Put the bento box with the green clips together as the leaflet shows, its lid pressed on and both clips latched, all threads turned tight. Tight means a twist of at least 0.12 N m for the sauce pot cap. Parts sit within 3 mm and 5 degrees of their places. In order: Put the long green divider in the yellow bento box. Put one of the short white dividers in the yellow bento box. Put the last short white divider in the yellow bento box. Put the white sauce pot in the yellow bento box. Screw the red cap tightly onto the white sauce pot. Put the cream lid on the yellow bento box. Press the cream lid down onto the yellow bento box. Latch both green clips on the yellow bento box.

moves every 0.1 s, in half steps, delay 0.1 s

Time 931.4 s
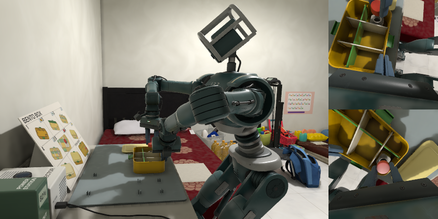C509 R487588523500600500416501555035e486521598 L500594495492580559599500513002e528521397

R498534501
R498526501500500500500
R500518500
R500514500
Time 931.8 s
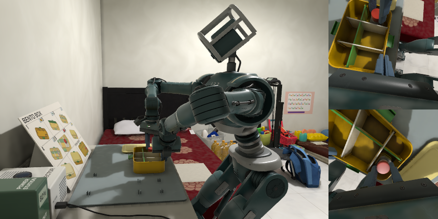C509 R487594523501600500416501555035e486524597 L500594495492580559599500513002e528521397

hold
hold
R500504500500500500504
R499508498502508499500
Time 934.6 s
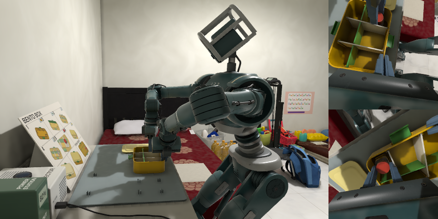C509 R487596523501600500470500405035e487532598 L501594495492580559599500513002e528521397

R500504500500568500500
R500504500500528500500
hold
hold
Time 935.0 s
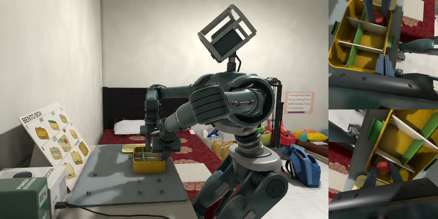C509 R487596523501600500434501425035e487533598 L501594495492580559599500513002e528521397

R500504500500500500510
R500504500500500500505
R500500500
R500488500
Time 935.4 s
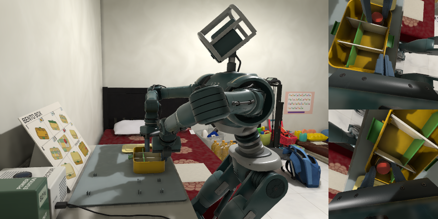C509 R487596523501600500434501425040e487533598 L501594495492580559599500513002e528521397

R500478500
R500472500
R500472500500492500500
R500482500500456500500
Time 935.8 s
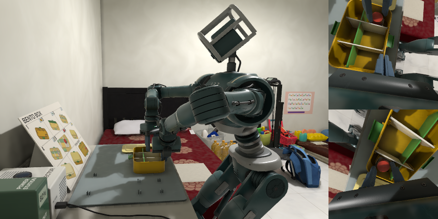C509 R487592523501600500435500424040e487531599 L501594495492580559599500513002e528521397

R500494500500414500500
R500500500500394500500
R500500500500390500500
R500500500500388500500
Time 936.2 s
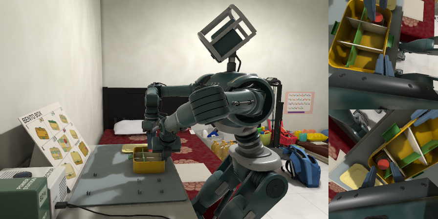C509 R487590523501600500489500401040e487530599 L501594495492580559599500513002e528521397

R500502500500388500500e499490498
R499502498500388500500
R500500500500388500500
R500500500500390500500
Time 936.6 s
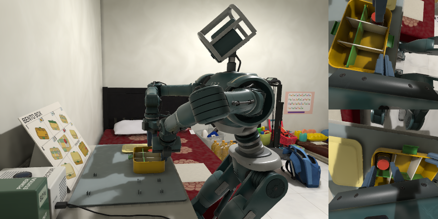C509 R487590523501600500565499424040e486528598 L501594495492580559599500513002e528521397

R498500501502390499500
R498500501502388499500
R500500500499388498500
R500500500499390498500e500492500
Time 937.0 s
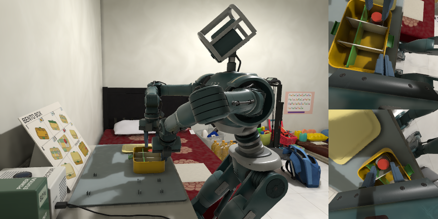C509 R487590523501600500600499495040e486528598 L501594495492580559599500513002e528521397

R500500500500390500500
R500500500500388500500
R500500500499388498500
R500500500499388498500
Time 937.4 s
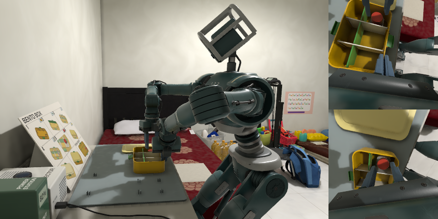C509 R487590523501600500573499568040e486527598 L501594495492580559599500513002e528521397

R500500500500390500500
R500500500500390500500e498492496
R500500500500388500500
R500500500500388500500
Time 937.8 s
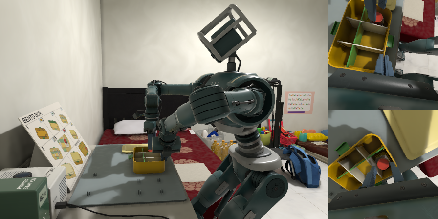C509 R487590523501600500501500600040e486526598 L501594495492580559599500513002e528521397

R500500500500390500500
R500500500502390499500
R500502500502396499500
R500514500500432500500e499500498
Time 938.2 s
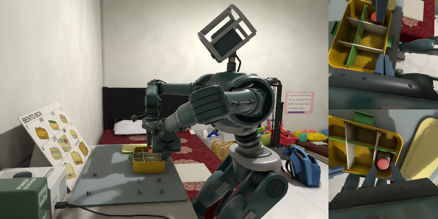C509 R487590523501600500429500570040e486526598 L501594495492580559599500513002e528521397

R500526500
R500528500
R500526500
hold
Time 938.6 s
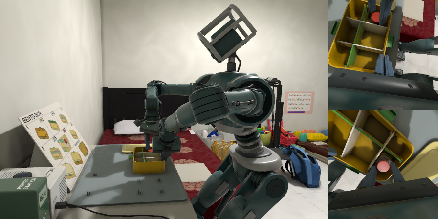C509 R487595523501600500416501555040e486528598 L501594495492580559599500513002e528521397

R500504500
hold
R500500500500500500493
hold
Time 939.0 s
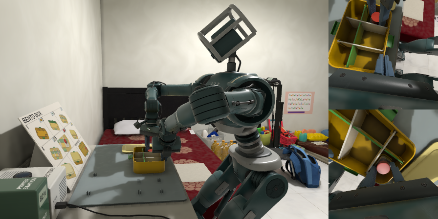C509 R487596523501600500416501555039e486528597 L501594495492580559599500513002e528521397

R500500500500500500493
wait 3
R500504500
R500506500500506500500
R500506500500544500500
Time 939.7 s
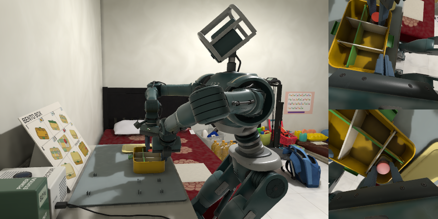C509 R487596523501600500416501555035e486528597 L501594495492580559599500513002e528521397

R500506500500586500500
R500506500500608500500
R500506500500612500500
R499506498500614500500
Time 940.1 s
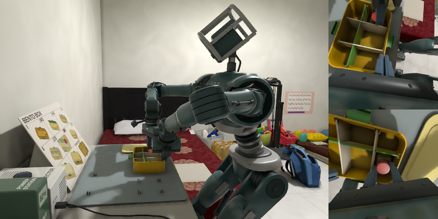C509 R487596523501600500462500592035e486530598 L500594495492580559599500513002e528521397

R500506500500614500500e501506502
R500506500501614502500
R498506501501614502500
R496508502501620497500
